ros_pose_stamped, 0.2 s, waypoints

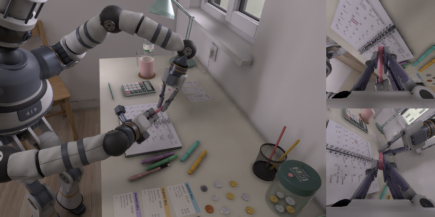R 490 197 131, -16 94 -29, 60 33 73, 11. L 475 303 112, -17 -33 -93, 97 11 -22, 12. Camera 847 -333 635, -41 70 -59, 85 53 4
right_pose: {position: {x: 0.4896, y: 0.1971, z: 0.1314}, orientation: {x: -0.212, y: -0.775, z: -0.540, w: 0.250}}
right_gripper: {position: 0.0114}
left_pose: {position: {x: 0.4747, y: 0.3028, z: 0.1118}, orientation: {x: 0.642, y: 0.742, z: -0.186, w: 0.044}}
left_gripper: {position: 0.0118}

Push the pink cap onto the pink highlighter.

right_pose: {position: {x: 0.4871, y: 0.2116, z: 0.1269}, orientation: {x: -0.213, y: -0.774, z: -0.541, w: 0.250}}
right_gripper: {position: 0.0000}
left_pose: {position: {x: 0.4748, y: 0.3026, z: 0.1117}, orientation: {x: 0.642, y: 0.743, z: -0.186, w: 0.045}}
left_gripper: {position: 0.0000}
